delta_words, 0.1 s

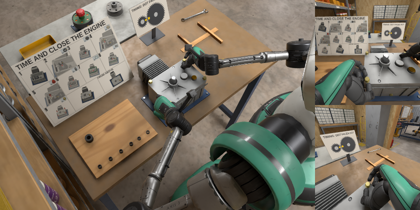R 117 925 755, -54 82 19, 33 0 94, 11, tips 17 29 106, 18 66 108, 6 44 74, -10 41 65, -21 39 59. L 58 926 543, 32 82 48, 82 1 -57, 11, tips 18 -28 106, 18 -66 107, 6 -43 72, -10 -43 62, -22 -40 58. Base. Camera 1926, 0 87 50, 100 0 0

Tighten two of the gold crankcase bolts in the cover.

R open 1t500499500i500500500m500500500r500499501l500500500 L left 1 tipnear 1 cw 4 tipright 1 open 1t499500500i499500501m500500501r500500501l500500501 B500500500
